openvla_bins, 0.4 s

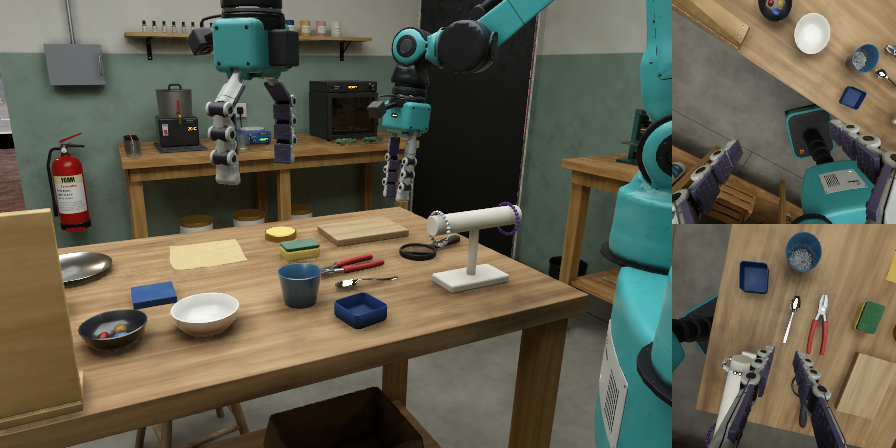R 116 -67 980, -10 97 24, -47 -26 84, 30. L -88 -59 589, 0 96 29, 36 -27 89, 116. Camera 1295, 0 -96 -29

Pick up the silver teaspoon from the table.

114 145 131 123 132 137 67 128 128 128 128 128 128 255
